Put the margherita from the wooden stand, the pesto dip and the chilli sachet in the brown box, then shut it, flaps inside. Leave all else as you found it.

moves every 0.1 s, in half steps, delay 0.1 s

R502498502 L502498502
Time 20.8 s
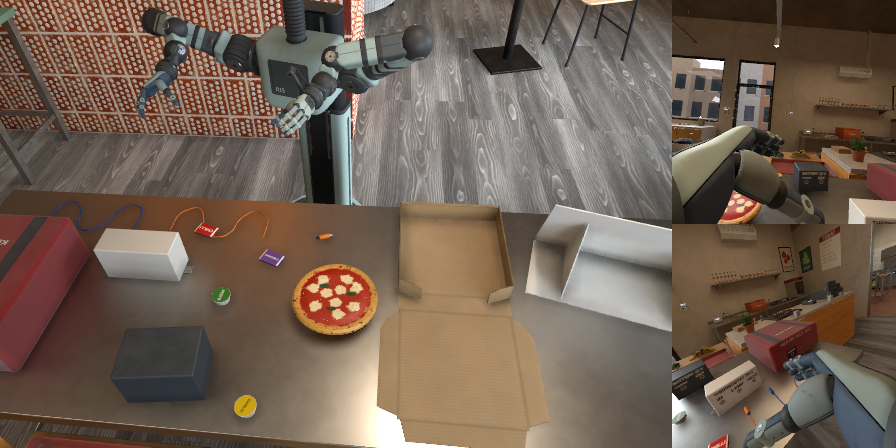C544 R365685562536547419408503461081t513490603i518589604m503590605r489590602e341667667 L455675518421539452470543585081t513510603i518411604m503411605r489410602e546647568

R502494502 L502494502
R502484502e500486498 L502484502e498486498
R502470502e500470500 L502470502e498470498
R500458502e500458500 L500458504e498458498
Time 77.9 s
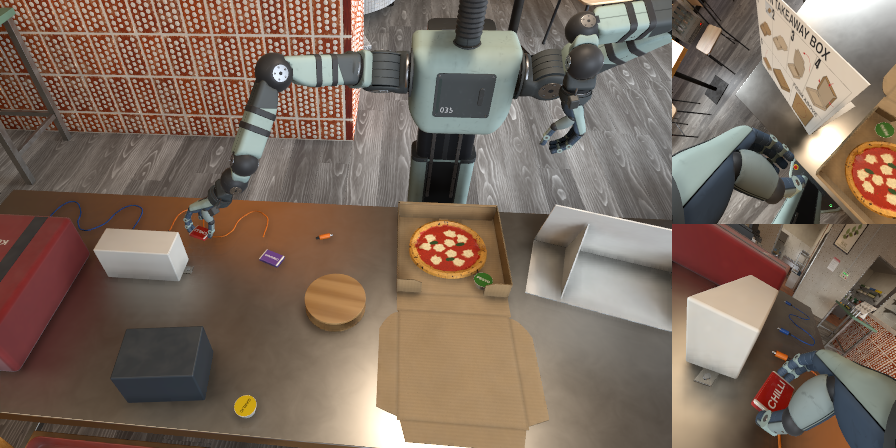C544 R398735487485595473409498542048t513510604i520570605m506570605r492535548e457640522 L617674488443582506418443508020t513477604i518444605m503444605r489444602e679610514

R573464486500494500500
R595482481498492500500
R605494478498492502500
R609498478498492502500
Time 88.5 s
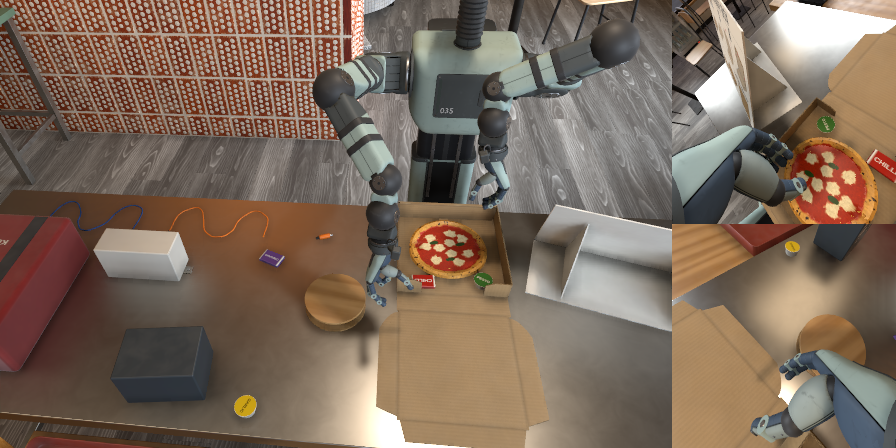C544 R524726423562574472422562493062t513502605i520577605m506577605r492534556e492634489 L579705475449586491415451519026t513480604i518441605m503441605r489441602e628610483

hold
B502499500
B509494502
B521486504
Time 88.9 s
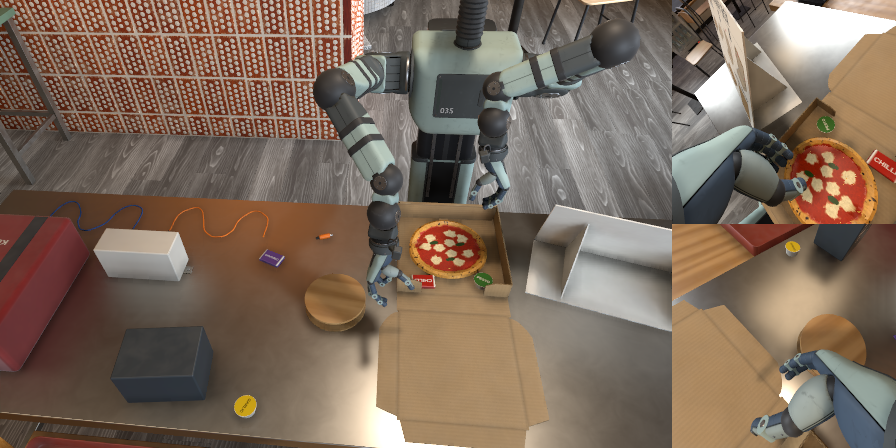C544 R524726422561574472422562493062t513502605i520577605m506577605r492534556e492634488 L579705475449586491415451519026t513480604i518441605m503441605r489441602e628610483

B532479505
B538476505
B537477505
B529481504
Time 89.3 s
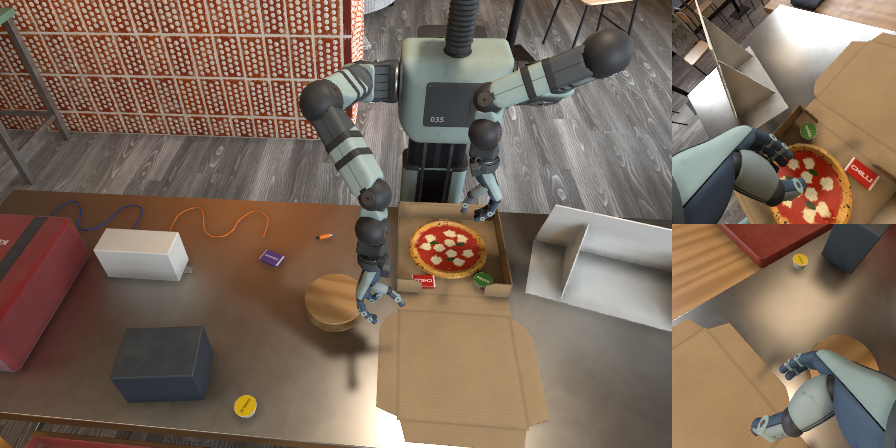C544 R516726409562574473422562492062t513502605i520577605m506577605r492534556e485634477 L570705462449586491414451518026t513480604i518441605m503441605r489441602e621611473

B517489503
L511494517498500502500
L511494515
hold
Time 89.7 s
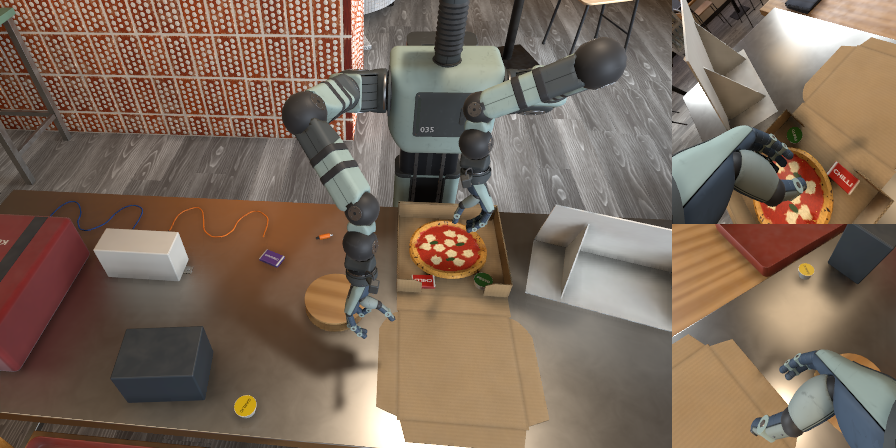C544 R513725404562574473422562491062t513502605i520577605m506577605r492534556e479633469 L567705457449585490415451518026t513480604i518441605m503441605r489441602e616610466

hold
hold
hold
hold
